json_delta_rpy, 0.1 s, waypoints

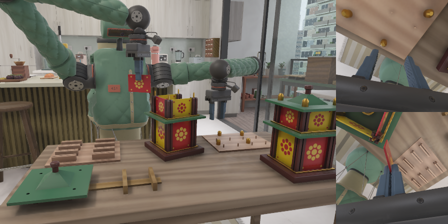R 589 31 1046, 0 0 -100, 82 -58 0, 2. L 544 387 862, 0 0 -100, 24 -97 0, 51. Camera 1490 -107 1115, -94 26 -22, 27 96 1

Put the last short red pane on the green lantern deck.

{"right": {"position": {"x": 5.1, "y": 25.8, "z": 11.1}, "rotation": {"roll": 0.2, "pitch": -0.1, "yaw": -5.7}, "grip": 0.00}, "left": {"position": {"x": -4.8, "y": 13.8, "z": -21.6}, "rotation": {"roll": 0.2, "pitch": -0.3, "yaw": 0.0}}}
